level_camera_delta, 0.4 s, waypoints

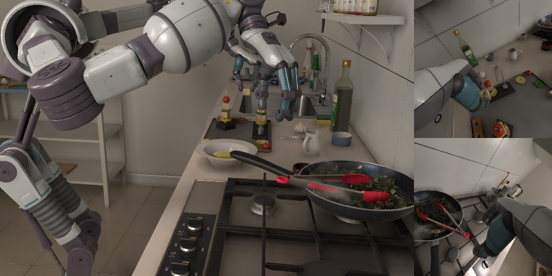R 148 210 845, -2 100 -2, 39 -1 -92, 76, tips 21 10 153, 30 106 155, 5 106 155. L 160 306 1557, -3 98 -18, -99 0 17, 11, tips 22 -37 153, 23 -81 155, 9 -55 79. Base. Camera 480, 0 32 95, 100 0 0

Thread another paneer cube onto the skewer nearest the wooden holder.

R500501500500500500501t500500500i500501500m500499500 L562471536500508499489t501491498i501508498m500500500 B500500500
